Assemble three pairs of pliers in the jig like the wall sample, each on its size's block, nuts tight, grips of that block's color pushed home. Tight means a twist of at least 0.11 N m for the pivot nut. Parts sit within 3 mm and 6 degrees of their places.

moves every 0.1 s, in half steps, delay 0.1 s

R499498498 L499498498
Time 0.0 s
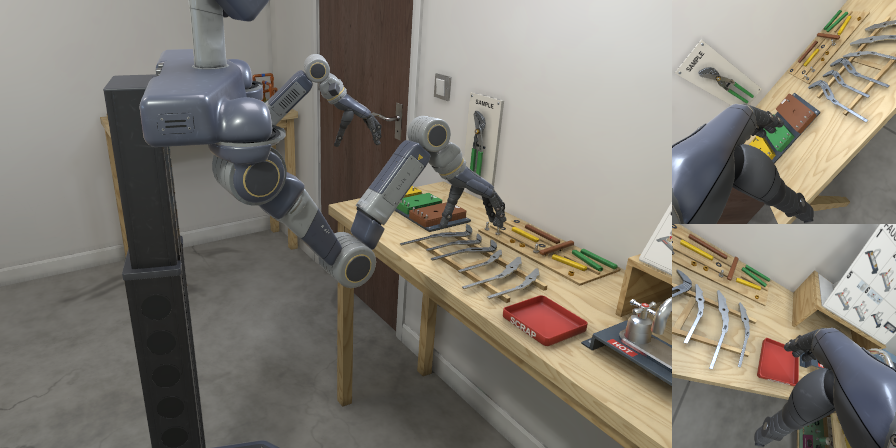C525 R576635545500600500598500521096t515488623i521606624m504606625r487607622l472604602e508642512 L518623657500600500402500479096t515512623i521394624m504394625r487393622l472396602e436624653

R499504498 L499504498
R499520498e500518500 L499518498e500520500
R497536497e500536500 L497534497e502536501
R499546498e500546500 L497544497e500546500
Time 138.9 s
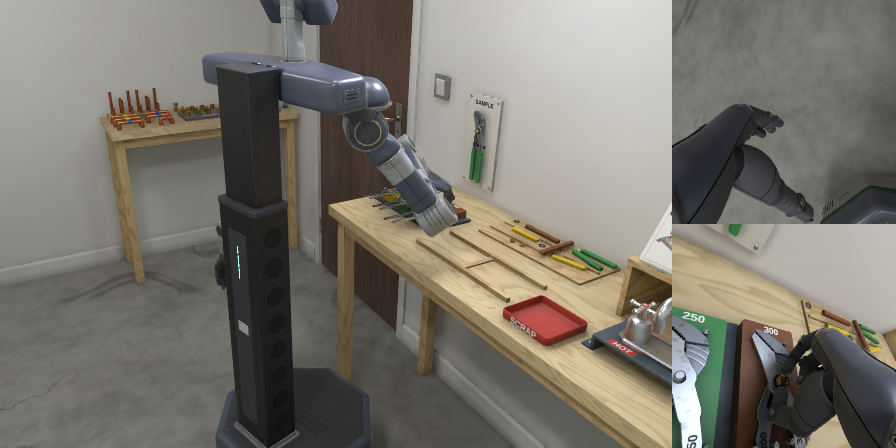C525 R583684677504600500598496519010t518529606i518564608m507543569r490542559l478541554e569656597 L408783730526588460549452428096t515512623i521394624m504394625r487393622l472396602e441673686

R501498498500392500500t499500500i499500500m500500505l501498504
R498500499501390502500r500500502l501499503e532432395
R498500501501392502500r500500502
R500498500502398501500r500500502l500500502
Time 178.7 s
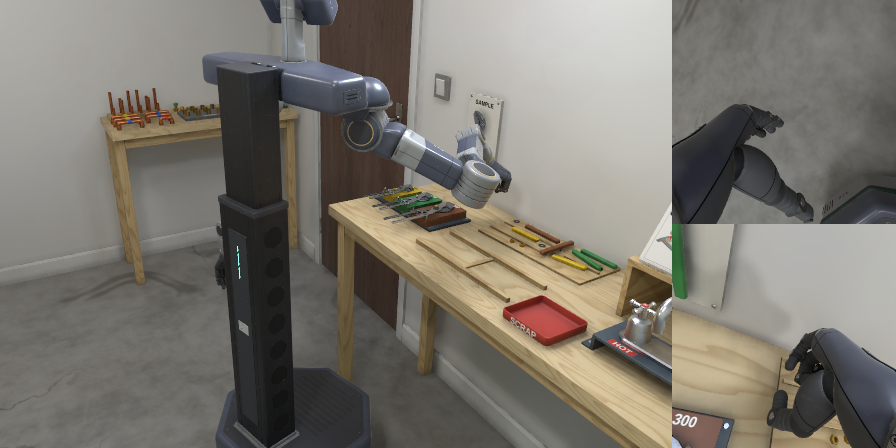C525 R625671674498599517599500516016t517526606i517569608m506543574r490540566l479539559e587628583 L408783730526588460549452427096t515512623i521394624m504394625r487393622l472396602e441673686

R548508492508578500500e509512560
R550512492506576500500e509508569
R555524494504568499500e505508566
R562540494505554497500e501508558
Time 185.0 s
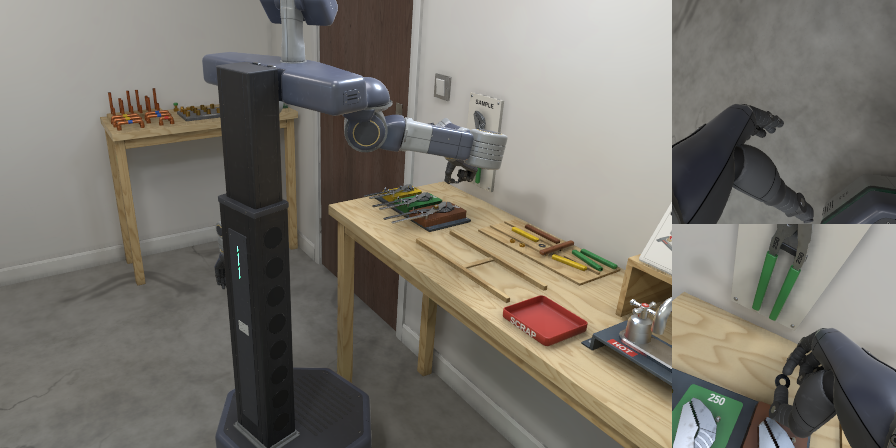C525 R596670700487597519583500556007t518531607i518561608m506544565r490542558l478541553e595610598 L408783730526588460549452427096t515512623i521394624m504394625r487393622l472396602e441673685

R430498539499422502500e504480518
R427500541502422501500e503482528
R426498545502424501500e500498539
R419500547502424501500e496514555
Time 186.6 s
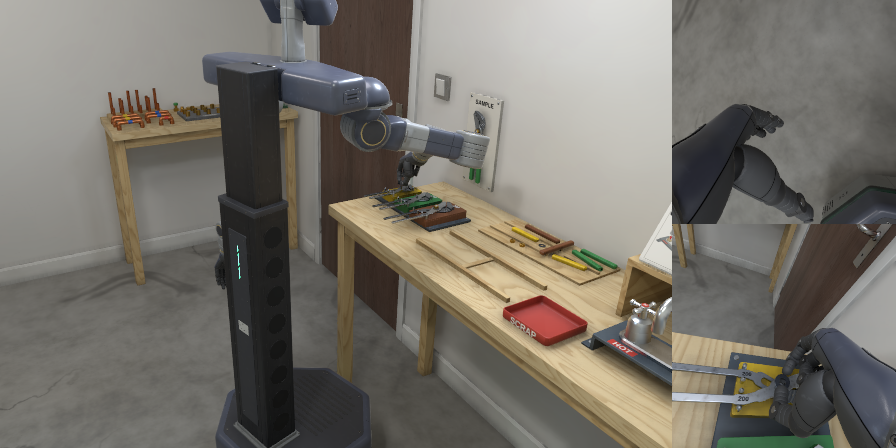C525 R558681722477597497485500599007t518531607i518561609m506544567r490542560l478540554e590619622 L408783730526588460549452427096t515512623i521394624m504394625r487393622l472396602e441673686

R501518496503500497500
R501518496t500501499i501497499
Ri500499500
R499502498t500499500i500501500
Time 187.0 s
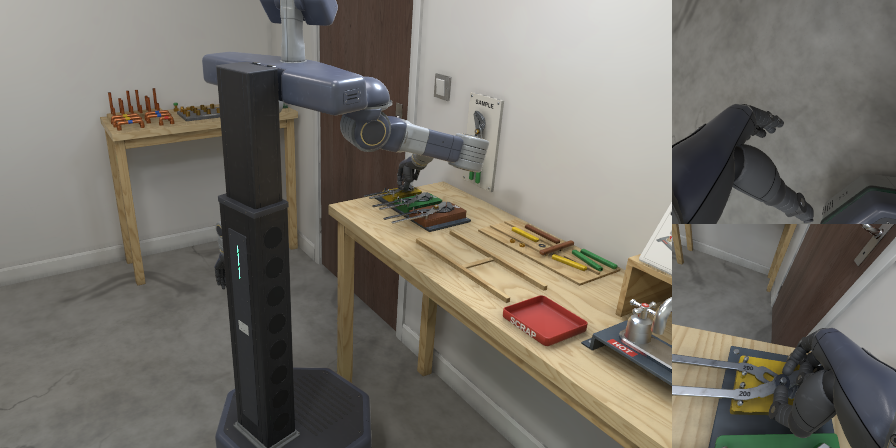C525 R559684722479598498485499599007t518531607i518561609m506544568r490542560l478540555e590621622 L408783730526588460549452427096t515512623i521394624m504394625r487393622l472396602e441673686

Rt500497500i500502500
Rt500496501i500504500
Rt499495500i499507499m500500502r500500502l500500502
Rm500499504r500498503
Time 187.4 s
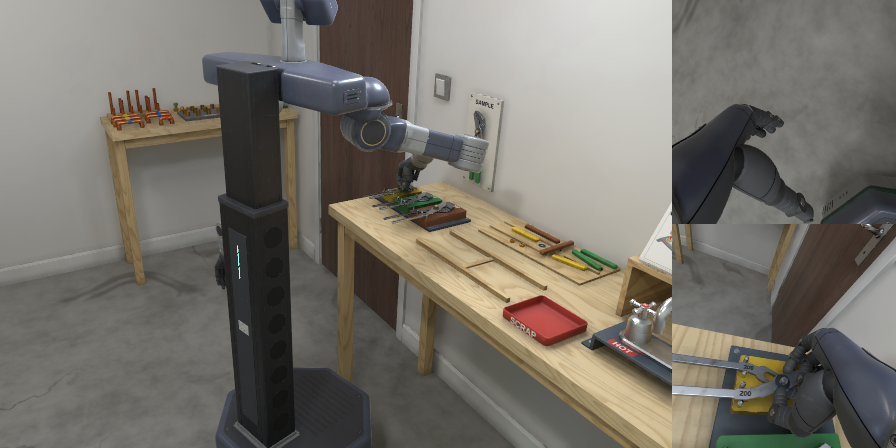C525 R558684722479598498485499599012t518527607i518565609m506544568r490542560l478540555e590621622 L408783730526588460549452427096t515512623i521394624m504394625r487393622l472396602e441673686

Ri499503499m500499505r500498503
Rr500499503l500500502
Rm500500502
Rm500500501r500500502
Rm500500501r500500502l500500501
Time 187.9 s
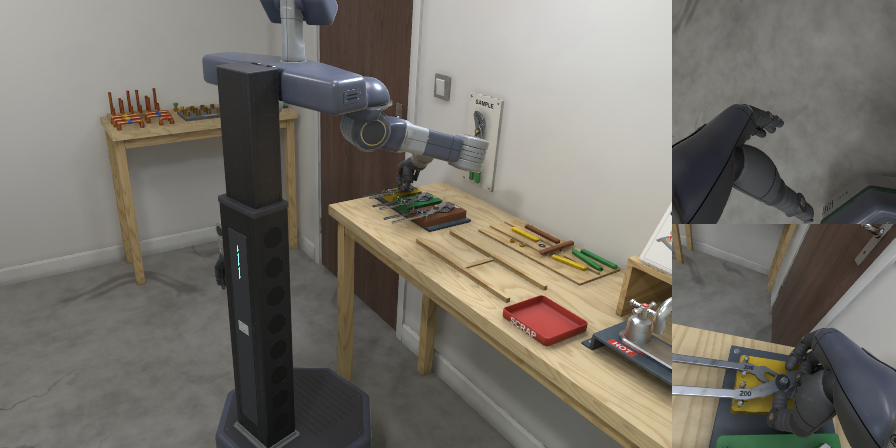C525 R558684722479598498485499599016t517525607i517568608m506543574r490540566l478540559e590621622 L408783730526588460549452427096t515512623i521394624m504394625r487393622l472396602e441673686

hold
Rl501499502
Rl501499501
R501494498t501505500i501496500
R501470498t500503499i500498499
R499442498t500503500i500497500e511464499
R499416498t500500499e513452499
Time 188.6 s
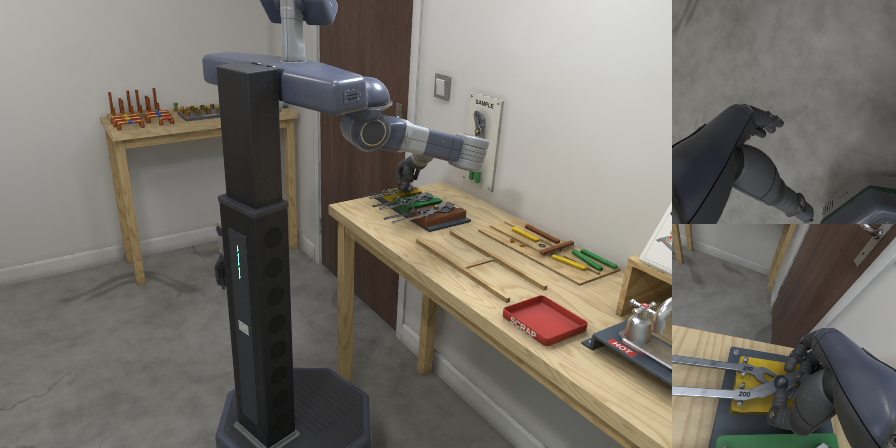C525 R558678722478598498485499599011t517528606i517566607m506543574r490540566l479539559e591617622 L408783730526588460549452427096t515512623i521394624m504394625r487393622l472396602e441673686

R499402498t500502499i500497499m500500497r500500497l500500498e513444499
R499400498t500499500i500499500m500501500r500501500l500500501
R501412498t500501499i500497499m500500499r500501499l500500499
R501446498t500500501i500500501m500500502r500500502l500500501
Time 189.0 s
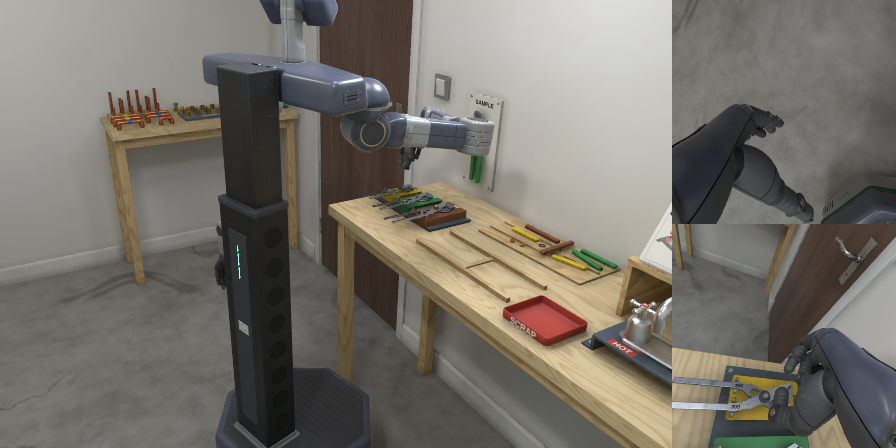C525 R558660722479598498485499599010t517529606i518564607m506543573r490540565l479539559e593606621 L408783730526588460549452427096t515512623i521394624m504394625r487393622l472396602e441673685

Rt500502500i500498500m500500501r499500500
R499498498t501500501i500501501r500500501
hold
Ri500501500m500500501
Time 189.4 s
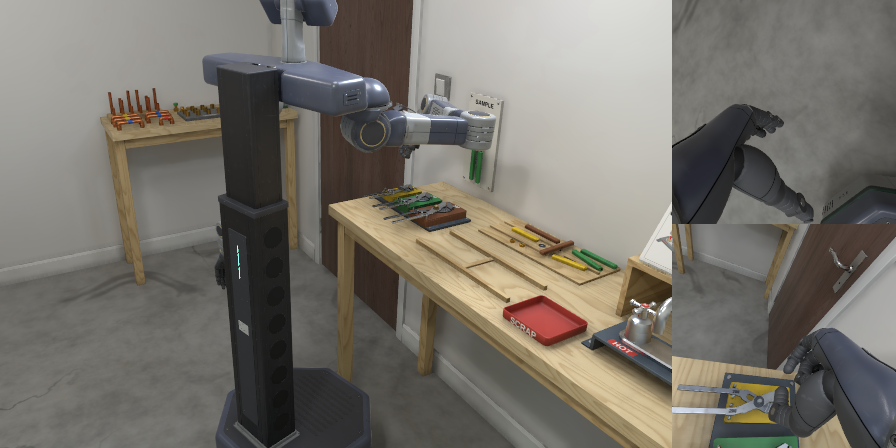C525 R558655722479598498485499599009t518530607i518564608m506543574r490540566l479539559e593605621 L408783730526588460549452427096t515512623i521394624m504394625r487393622l472396602e441673685

R510500494
R533502484499500496500
R566502470498502493500e507500465
R598504451498502491500e510498447
R624504429499502489500e510502430
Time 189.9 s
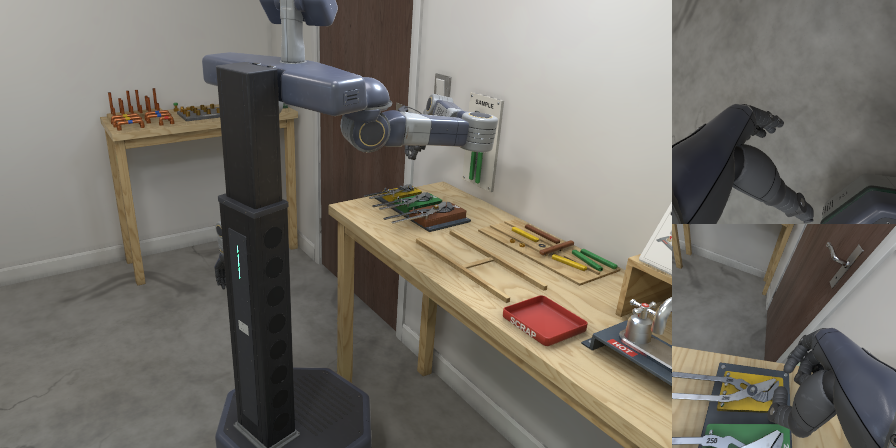C525 R569656717482598497486500599009t518530607i518564608m506543574r490540566l479539559e595605614 L408783730526588460549452428096t515512623i521394624m504394625r487393622l472396602e441673686

R640506407497502489500e507504417
R648504386496500491500e501508409
R645502365496498491500e494506399
R635500349499498489500e487506399
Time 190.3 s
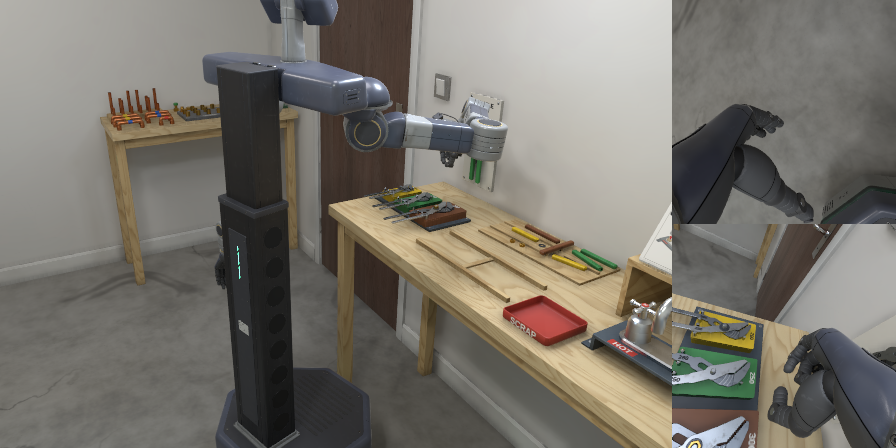C525 R604657691490599495487504599009t518530607i518564608m506543574r490540566l479539559e595607594 L408783730526588460549452427096t515512623i521394624m504394625r487393622l472396602e441673686

R620498341501496490500e479504399
R601496338502496492500e475504408
R580494345502496492500e470504418
R559494363503494495500e467506429
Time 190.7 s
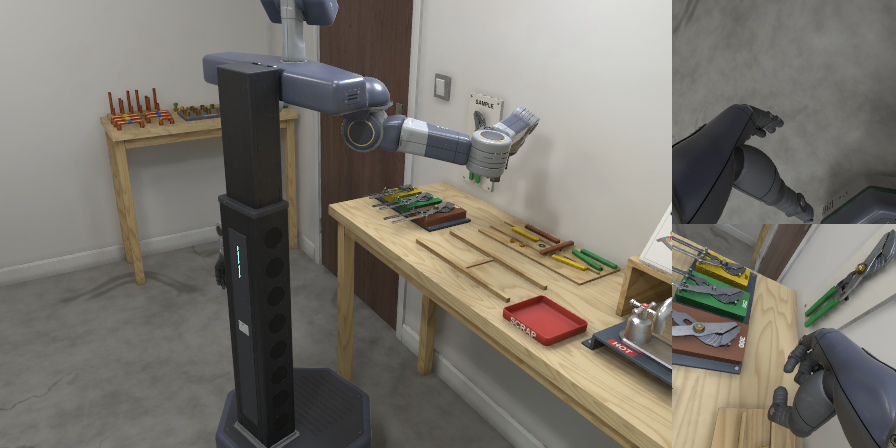C525 R624657661496600496485503599009t518530607i518564608m506543574r490540566l479539559e589608572 L408783730526588460549452427096t515512623i521394624m504394625r487393622l472396602e441673686

R541496385503496495500e471506445
R525496412503496495500e474502456
R513496443503498497500e484498473
R505498472
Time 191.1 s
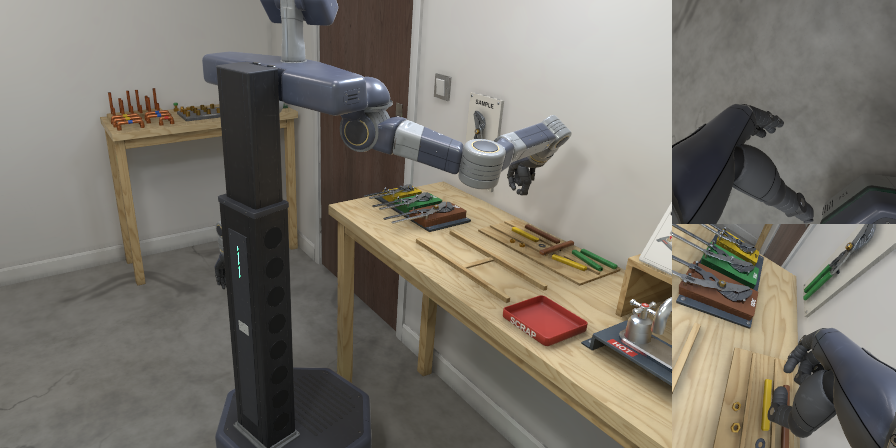C525 R633656638500600500482500598009t518530607i518564608m506543574r490540566l479539559e583609562 L408783730526588460549452427096t515512623i521394624m504394625r487393622l472396602e441673686

hold
hold
R498498501
hold
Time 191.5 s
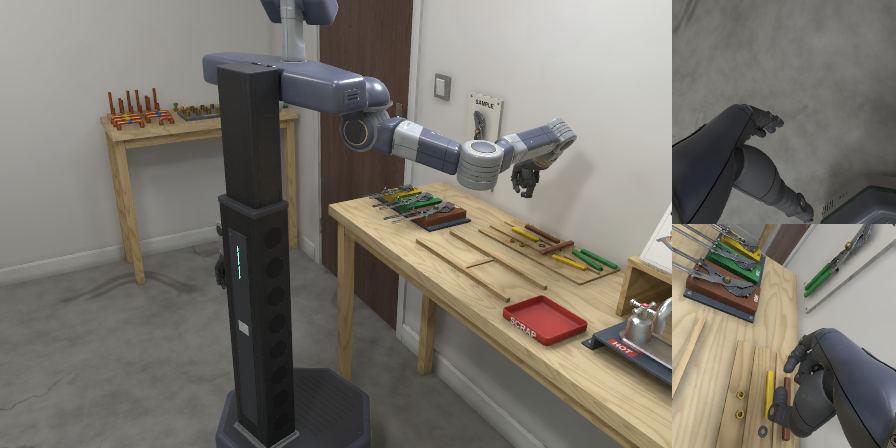C525 R633656636500600500482500598009t518530607i518564608m506543574r490540566l479539559e583609562 L408783730526588460549452427096t515512623i521394624m504394625r487393622l472396602e441673686

hold
hold
R496498501
hold
hold
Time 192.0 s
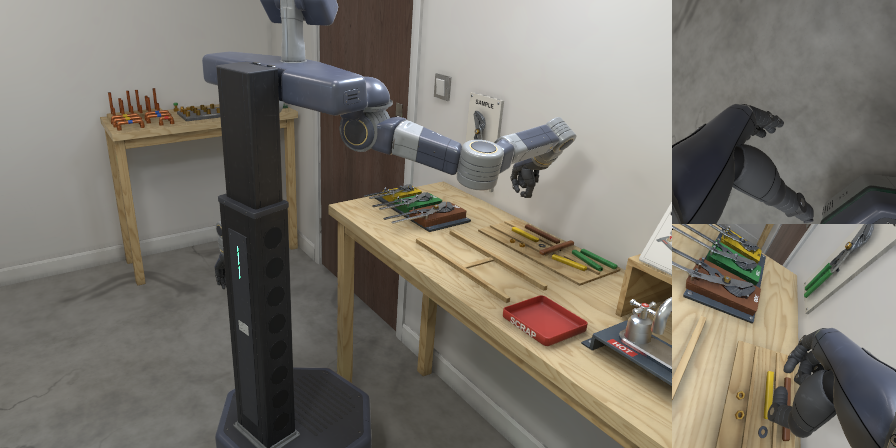C525 R633656636500600500482500598009t518530607i518564608m506543574r490540566l479539559e583609562 L408783730526588460549452427096t515512623i521394624m504394625r487393622l472396602e441673686

R498498499
hold
R498502499
R498520501
R498542501
R498562499
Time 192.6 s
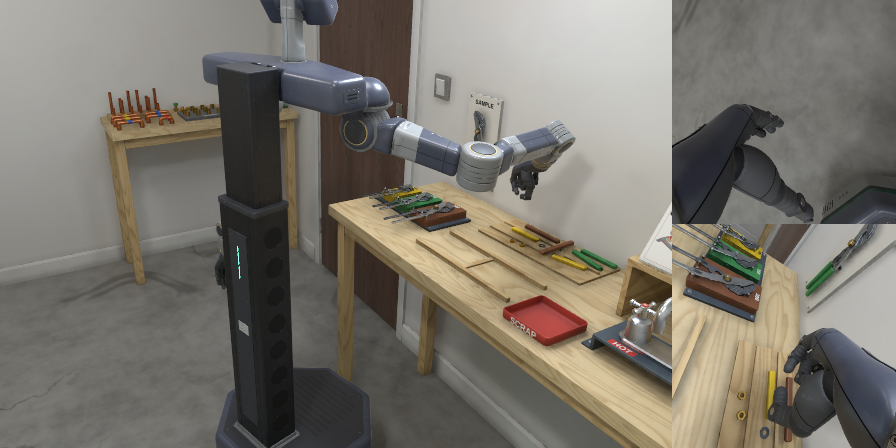C525 R633661636500600500482500598009t518530607i518564608m506543574r490540566l479539559e583611562 L408783730526588460549452427096t515512623i521394624m504394625r487393622l472396602e441673686

R498576499501498498500e495534505
R498578499
R498574499
R496560499
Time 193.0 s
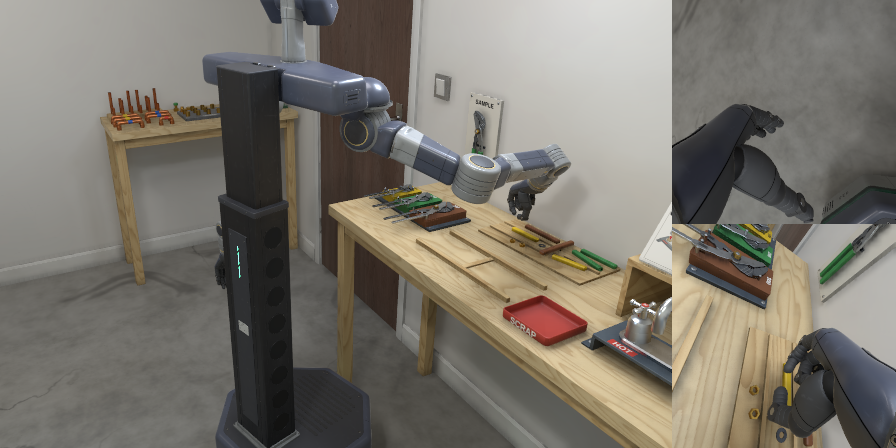C525 R633679636500600500481500598009t518530607i518564608m506543574r490540566l479539559e582620564 L408783730526588460549452427096t515512623i521394624m504394625r487393622l472396602e441673685

R498544499
R498522499
hold
hold
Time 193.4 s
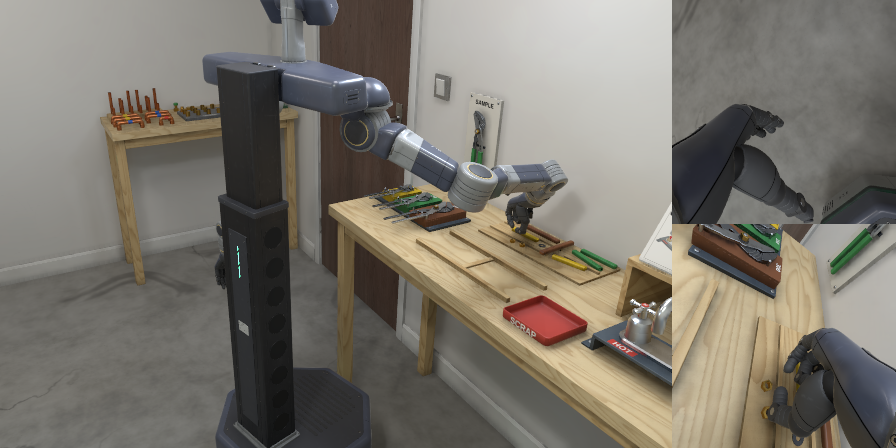C525 R633684636501600500481500598009t518530607i518564608m506543574r490540566l479539559e581623565 L408783730526588460549452427096t515512623i521394624m504394625r487393622l472396602e441673685

hold
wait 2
R498502499
R494520498500502500500e499506502
R492540498501502502500e495514503
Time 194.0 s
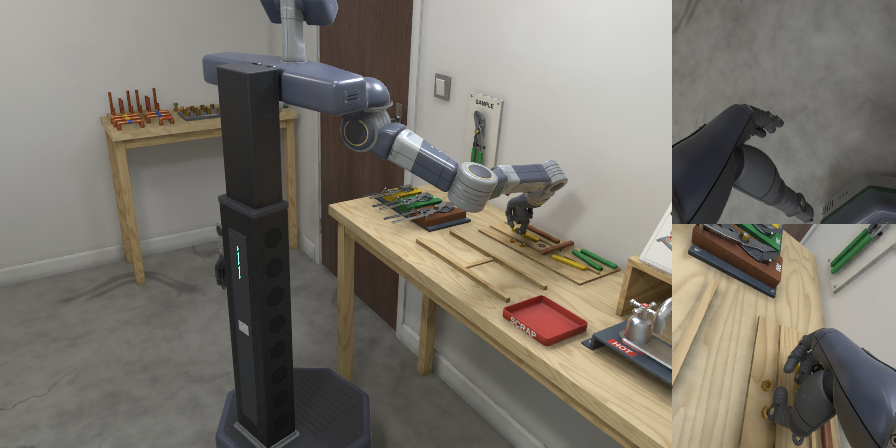C525 R633686636501600500482500598009t518530607i518564608m506543574r490540566l479539559e581624565 L408783730526588460549452427096t515512623i521394624m504394625r487393622l472396602e441673686

R492546498501502502500
R496540499
R498522499
hold
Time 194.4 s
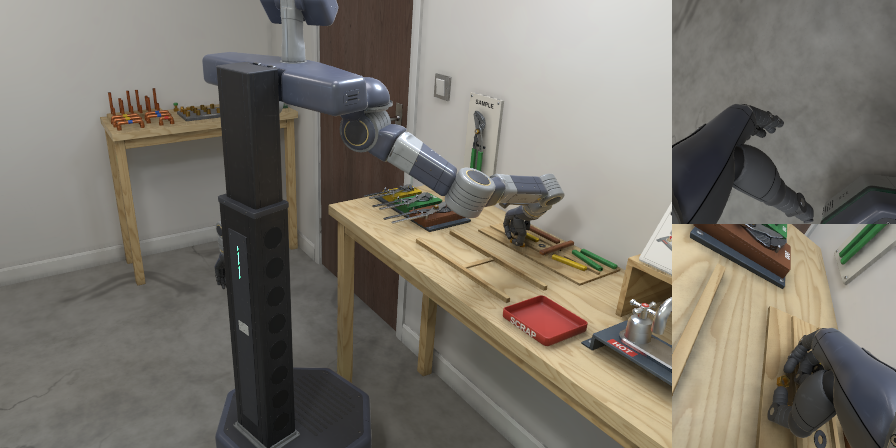C525 R632694636499600501483499598009t518530607i518564607m506543574r490540566l479539559e580627567 L408783730526588460549452427096t515512623i521394624m504394625r487393622l472396602e441673685

hold
Rt499504500i500496501
Rt499505500i500495500
hold
Rt500503500i500495500
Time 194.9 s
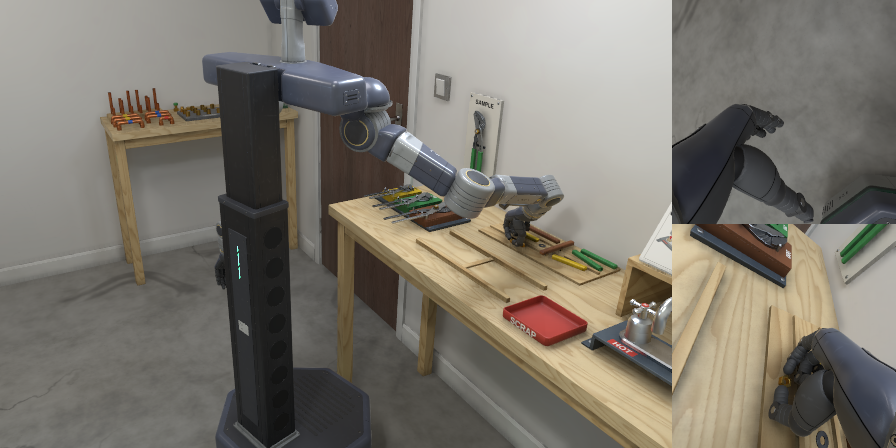C525 R632694636499600501483499599004t517533607i518561608m506543574r490540566l479539559e580627567 L408783730526588460549452427096t515512623i521394624m504394625r487393622l472396602e441673685

Rt500499499i500499499
Rt501501498i501497498m500500498r500500498l500500498
Rt501502497i501496497m500500497r500500497l501500497
Rt501504498i501496498m500500497
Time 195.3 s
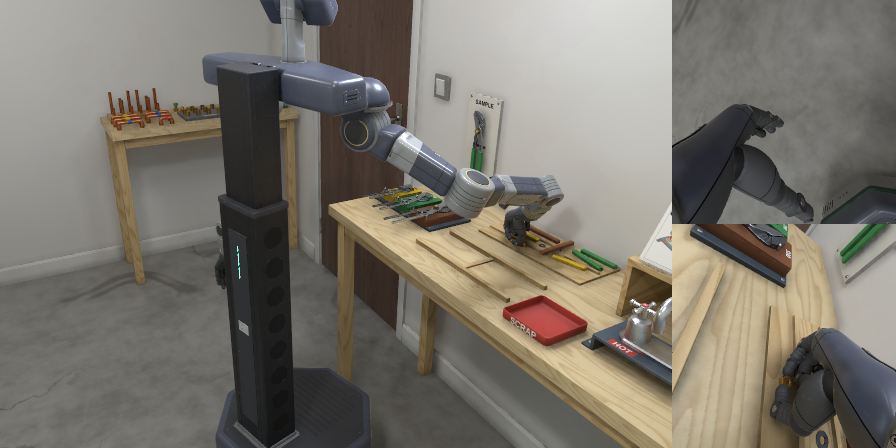C525 R632694636499600500483499599004t517533606i518559607m506543573r490540565l478539558e580627567 L408783730526588460549452427096t515512623i521394624m504394625r487393622l472396602e441673685

Ri500496499m500500497r500500497l501501497
Rm500500497r500500497
Rm500500497l500500498
Rm500500497r500500497l500500498
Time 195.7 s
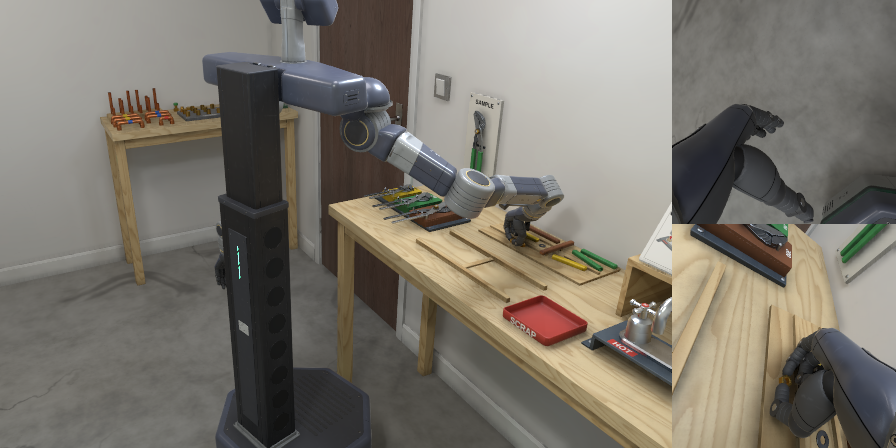C525 R632694636499600501483499599003t518533606i518559607m506543570r490540561l479540555e580627567 L408783730526588460549452427096t515512623i521394624m504394625r487393622l472396602e441673685

hold
Rm500500497r500500497l500501498
hold
R498494499m500500497r499501498l500501498
R498468499
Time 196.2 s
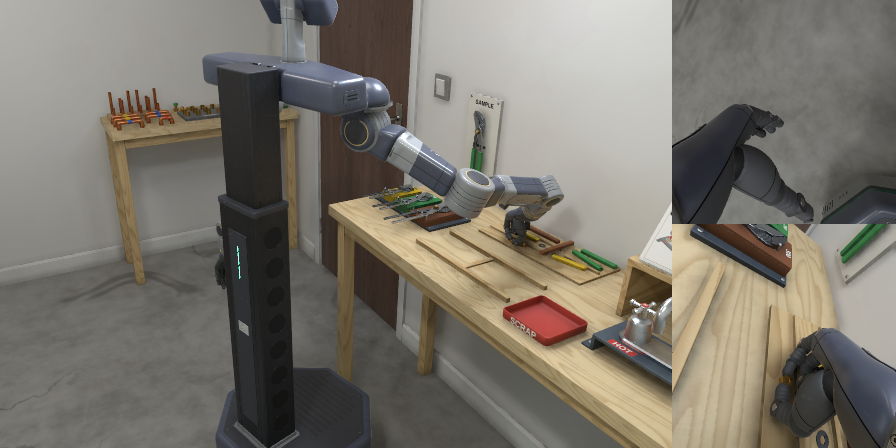C525 R632694636499600501483499599003t518534606i518559607m506543565r491540558l479541552e580627567 L408783730526588460549452427096t515512623i521394624m504394625r487393622l472396602e441673685

R495440503
R483420518m500501499r500501499l500501499e505460483
R466416536e508456486
R448430555500498500500e508468494
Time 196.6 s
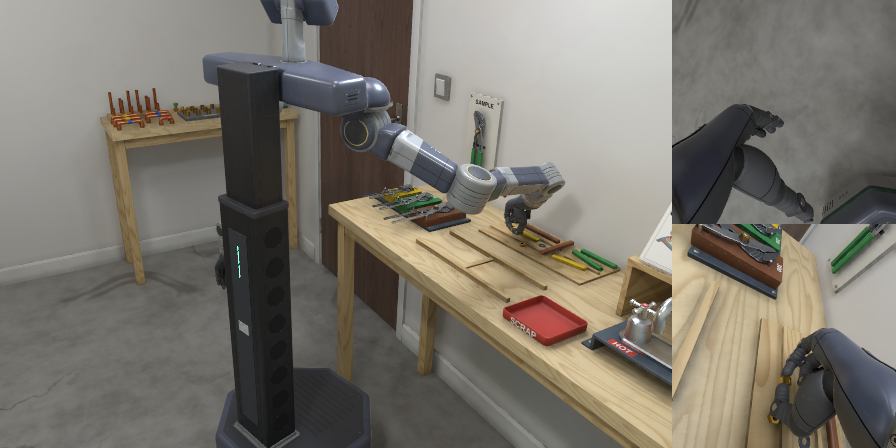C525 R630680639500600500483499599003t518534606i518559607m506544564r490541557l478542551e581620563 L408783730526588460549452427096t515512623i521394624m504394625r487393622l472396602e441673686

R436450570500494500500m500501499r500502499e511482507
R430468579500484500500e519486524
R429480581500474500500e527488540
R427490582500466500500e528496551
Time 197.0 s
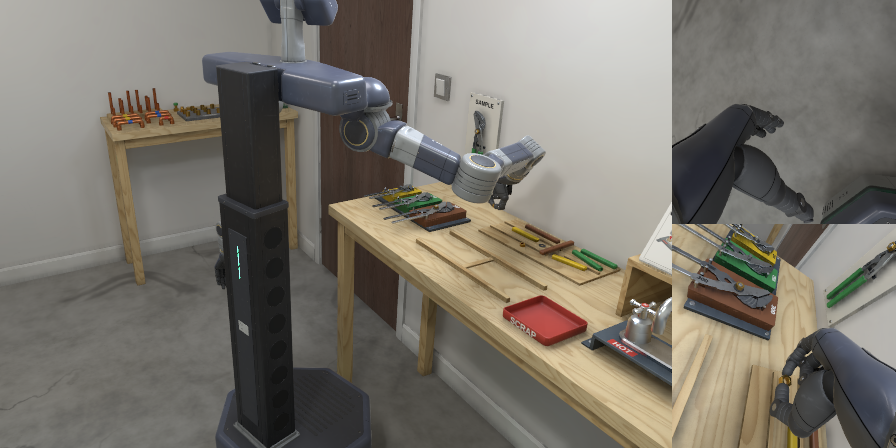C525 R616671654500600500474500597003t518534606i518559607m506545563r490543556l478542551e585616568 L408783730526588460549452427096t515512623i521394624m504394625r487393622l472396602e441673686

R425494580500462500500e529502563
R427496580502460501500e529500572
R427498582502456501500
R427500582500454500500
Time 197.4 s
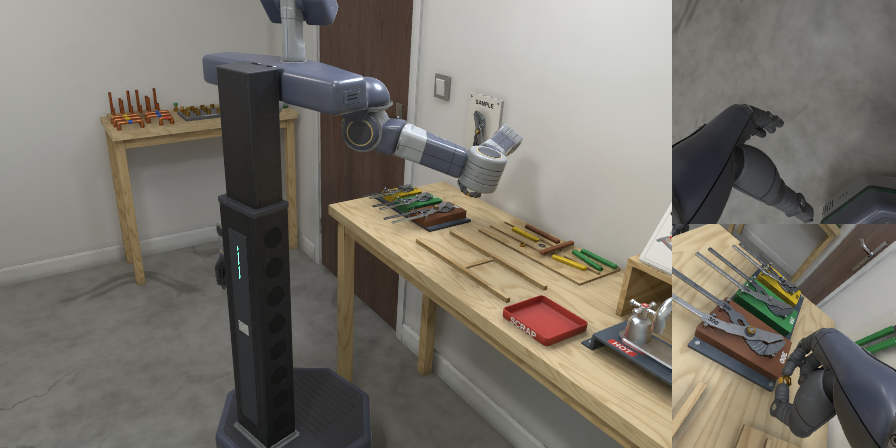C525 R601670672500600500448500585004t518534606i518559607m506545563r490543556l478542551e591616583 L408783730526588460549452427096t515512623i521394624m504394625r487393622l472396602e441673686

R425500581500454500500e518500598
R425500580502456501500e512496603
R427498580502456501500e503498606
R427498580500456500500e495496614
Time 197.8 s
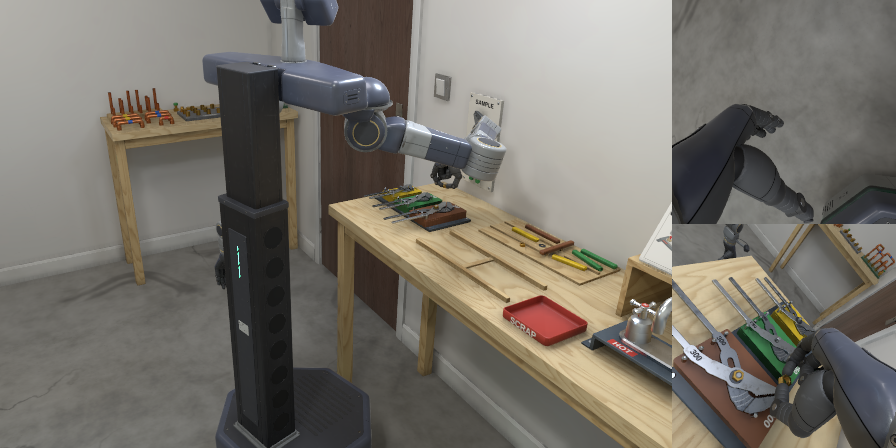C525 R585670691500600500422500562004t518534606i518559607m506545563r490543556l478542551e594616605 L408783730526588460549452427096t515512623i521394624m504394625r487393622l472396602e441673685

R427498580500458500500e485494620
R427500580500462500500e474494615
R428506578502464501500e464496614
R431520575502470501500e454504604
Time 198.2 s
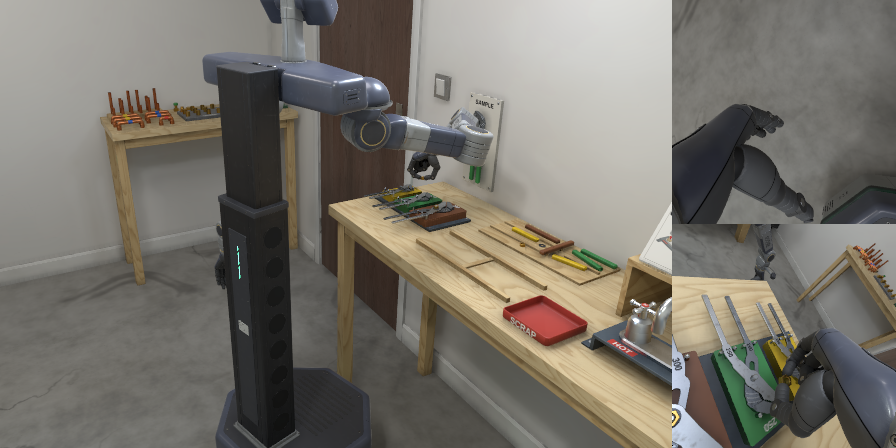C525 R570670709499600500407500536004t518534606i518559607m506545563r490543556l478542551e589615631 L408783730526588460549452428096t515512623i521394624m504394625r487393622l472396602e441673686

R439532567502478501500e448512594
R458542543501488498500e459514562
R478544519501496498500
R493526504
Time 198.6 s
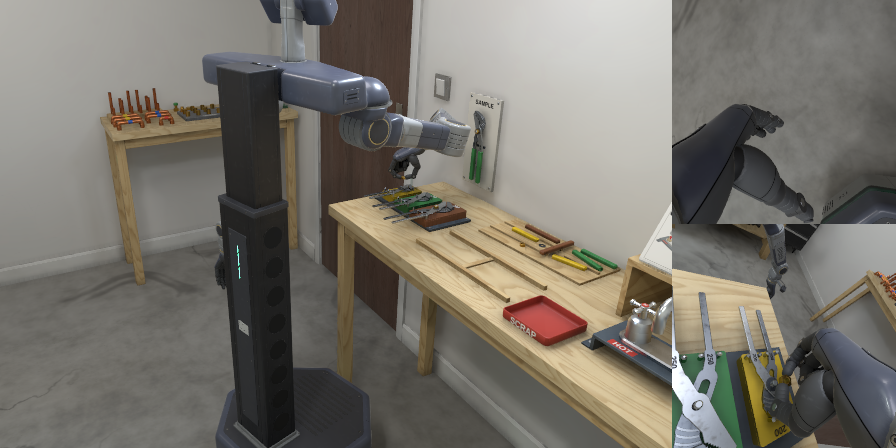C525 R559678722500600499402500522004t518534606i518559607m506545563r490543556l478542551e580618645 L408783730526588460549452428096t515512623i521394624m504394625r487393622l472396602e441673686

R498508499
hold
R501498498
R501498496500502500500t500504498i501494497
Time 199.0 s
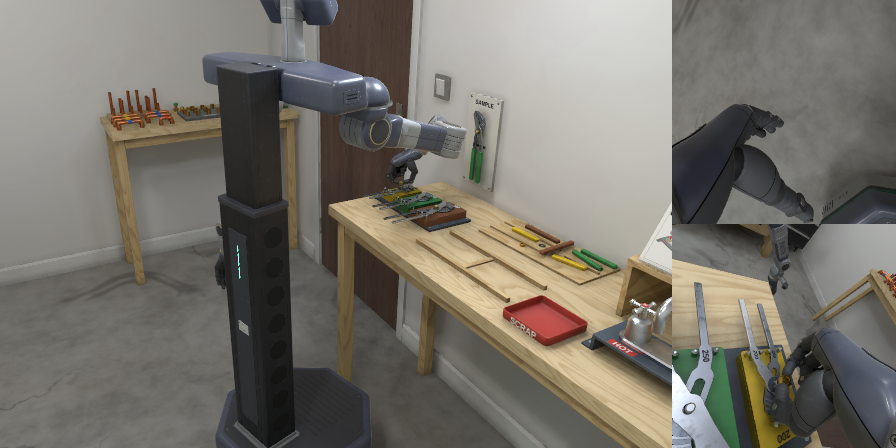C525 R558680722500600500402500522004t518534606i518559607m506545563r490543556l478542551e580618645 L408783730526588460549452427096t515512623i521394624m504394625r487393622l472396602e441673686

R502502494499508502500t500506497i501493496
R502508492499514502500
R502510492t500507497i501492496
R500510494500512500500
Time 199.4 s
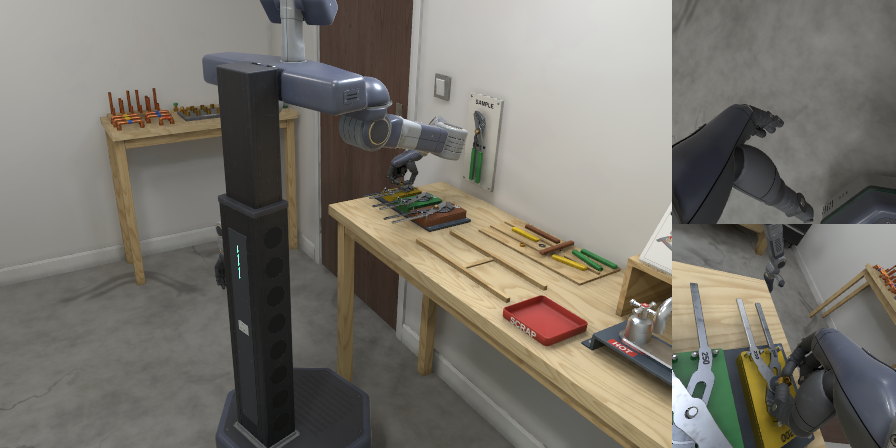C525 R559682722499600499404499528003t517534606i518559607m506545563r490543556l478542551e581620643 L408783730526588460549452427096t515512623i521394624m504394625r487393622l472396602e441673686

R499508496500546500500
R501504498500584500500t501507497e542506420
R501500496500594500500e545476425
R501500496502588501500e539432454
